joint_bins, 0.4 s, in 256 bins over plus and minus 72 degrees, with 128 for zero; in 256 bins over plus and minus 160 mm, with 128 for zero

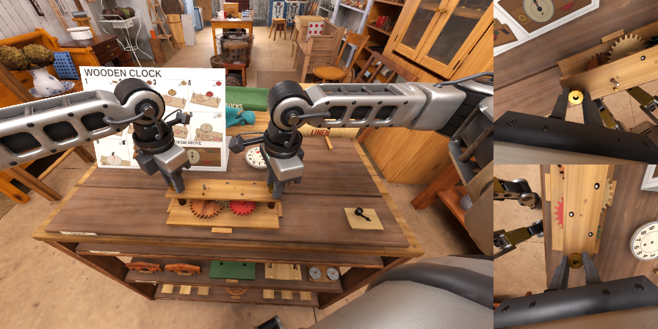R joints 81 57 -85 127 -95 91 167, 345 -199 112, 0 0 -100, 99 -13 0, 25. L joints 88 16 -91 89 -92 88 -167, 447 17 113, 0 0 -100, -86 -51 0, 25. Torso joints 430. Base. Head -23 45. Camera 115 -31 465, 65 -27 -71, -39 -92 0

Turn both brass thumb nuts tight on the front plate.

128 128 128 128 128 128 128 93 128 128 128 128 128 128 128 82 128 128 128 128 128 128
